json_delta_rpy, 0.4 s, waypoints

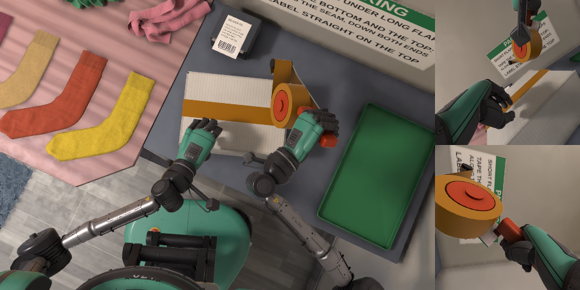R 439 -374 329, 24 -90 -36, 89 6 45, 0, tips 37 72 99, 16 37 86, 5 30 77, -8 25 74, -19 26 79. L 417 -103 168, 43 -23 -87, -81 32 -49, 12, tips 15 -33 125, 21 -60 125, 4 -60 125, -13 -61 122, -27 -63 109. Base. Camera 269 -131 1199, 12 2 -99, 8 -100 -1

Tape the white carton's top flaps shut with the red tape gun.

{"right": {"position": {"x": -44.6, "y": -23.9, "z": -35.8}, "rotation": {"roll": 11.4, "pitch": -6.7, "yaw": -13.4}, "thumb": {"thumb_x": -5.0, "thumb_y": 12.1, "thumb_z": -12.2}, "index": {"index_x": -1.1, "index_y": 0.9, "index_z": -2.9}, "middle": {"middle_x": 0.2, "middle_y": 0.4, "middle_z": -2.7}, "ring": {"ring_x": -0.4, "ring_y": 0.6, "ring_z": -4.4}, "little": {"little_x": 1.6, "little_y": -1.2, "little_z": -2.6}}, "left": {"position": {"x": -0.3, "y": 0.3, "z": 0.3}, "thumb": {"thumb_x": 0.2, "thumb_y": 0.3, "thumb_z": -0.1}, "index": {"index_x": 0.0, "index_y": -0.1, "index_z": 0.0}, "middle": {"middle_x": -0.8, "middle_y": -0.3, "middle_z": 0.5}, "ring": {"ring_x": -0.1, "ring_y": -0.5, "ring_z": 0.1}, "little": {"little_x": 0.0, "little_y": -0.3, "little_z": 0.1}}, "base": {"forward": 0.1, "left": 0.0, "turn_left": 0.0}}
